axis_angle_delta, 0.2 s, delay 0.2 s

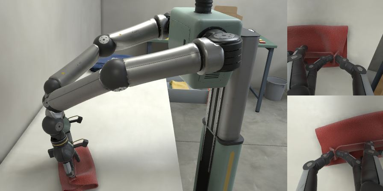R 583 -95 857, -24 -1 -97, 4 100 -3, 1, tips 0 -11 142, 23 85 143, 0 8 144, -23 77 145. L 572 109 859, -23 -1 -97, 3 100 -2, 1, tips 0 9 142, 23 -78 145, 0 -10 144, -23 -84 143. Base. Camera 548 1070 1625, -23 -88 -41, -97 23 5

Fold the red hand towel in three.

right position: 0.1 -0.4 -0.1; rotation: -0.89 0.45 -0.06 0.1; gripper: 0.0; thumb: 0.0 0.7 -0.4; index: 0.0 0.8 -0.5; middle: 0.0 -1.5 -0.8; ring: 0.0 0.9 -0.5
left position: 0.0 0.4 0.0; rotation: 0.89 0.17 -0.42 0.1; gripper: 0.0; thumb: 0.0 -0.7 -0.5; index: 0.0 -1.0 -0.5; middle: 0.0 1.6 -0.8; ring: 0.0 -0.8 -0.6
